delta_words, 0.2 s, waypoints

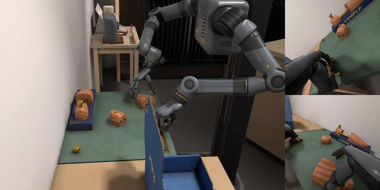R 24 646 1266, 20 91 -37, -88 1 -47, 96, tips 17 -13 122, 29 106 123, 6 107 125, -18 107 121. L 109 677 997, 0 99 -13, 94 4 35, 7, tips 17 -30 107, 25 -63 108, 6 -44 75, -13 -40 66. Base. Camera 703, 1 46 89, 100 -2 0

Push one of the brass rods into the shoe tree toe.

R right 1 down 21 tipaway 0t500500500i500500500 L right 1 down 10 near 1 tipnear 7 cw 1 close 5t501496498i500504498m500500497r500499498 B501500500
